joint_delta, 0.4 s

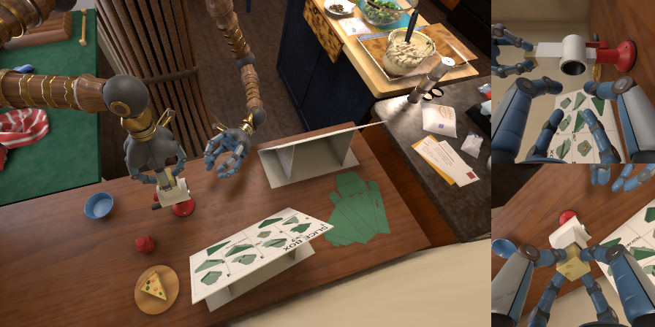R joints 28 98 -90 99 89 -88 63, 708 -41 291, 15 -3 -99, 98 15 14, 40, tips 0 -29 179, 30 0 178, 0 31 178, -30 0 179. L joints -73 -23 68 115 94 -39 -22, 655 115 160, 64 -77 0, -54 -45 -70, 57, tips 0 38 179, 38 0 179, 0 -38 179, -38 0 179. Torso joints 352. Base. Camera 1051 84 927, -44 16 -88, 29 96 3

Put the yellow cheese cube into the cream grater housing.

R499493495501491504502502t500499500i501500500m500501500r499500500 L500500500500500500499501i500500500m500500500r500500500 B500500500
